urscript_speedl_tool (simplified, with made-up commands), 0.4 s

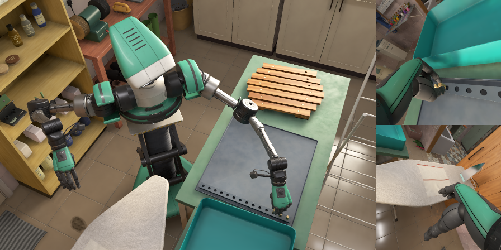R -529 1179 732, 0 100 0, 32 0 -95, 96, tips 15 -12 123, 21 106 124, 4 106 125, -12 107 122, -28 104 102. L 292 1396 658, 0 100 0, -13 0 99, 1, tips 15 -35 124, 16 -59 125, 6 -44 71, -10 -40 63, -21 -39 57. Base. Camera 1449, -5 77 63, 100 6 0

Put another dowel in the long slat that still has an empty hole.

right: speedl(in_tool([0.000, 0.000, 0.000, 0.00, 0.00, 0.00]), a=5)
right: rq_move(0)
right: set_thumb([0.000, 0.000, 0.000])
right: set_index([0.000, 0.000, 0.000])
right: set_middle([0.000, 0.000, 0.000])
right: set_ring([0.000, 0.000, 0.000])
right: set_little([0.000, 0.000, 0.000])
left: speedl(in_tool([0.001, 0.001, -0.073, 0.00, 0.00, 0.02]), a=5)
left: rq_move(255)
left: set_thumb([0.000, -0.003, 0.000])
left: set_index([0.000, 0.000, 0.000])
left: set_middle([0.000, 0.000, -0.003])
left: set_ring([0.000, 0.000, 0.000])
left: set_little([0.000, 0.000, 0.000])
set_base([0.000, 0.000, 0.000])
